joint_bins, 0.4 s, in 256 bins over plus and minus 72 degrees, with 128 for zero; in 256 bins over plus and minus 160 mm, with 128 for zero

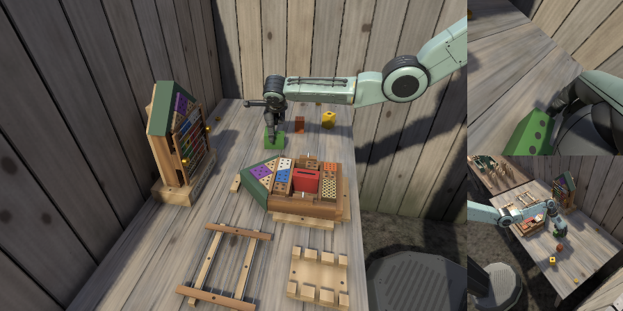R joints -22 39 50 -36 -81 81, 742 147 65, 0 1 -100, 56 -83 0, 62, tips 19 1 149, 20 111 150, 7 52 89, -14 48 79. Torso joints 761. Base. Camera 168 874 637, 60 -53 -59, -71 -70 -10

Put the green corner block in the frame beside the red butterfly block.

128 128 128 128 128 128 112 128 133 128 128 123 128 128 128 128 128 128 128 128 128 128 128
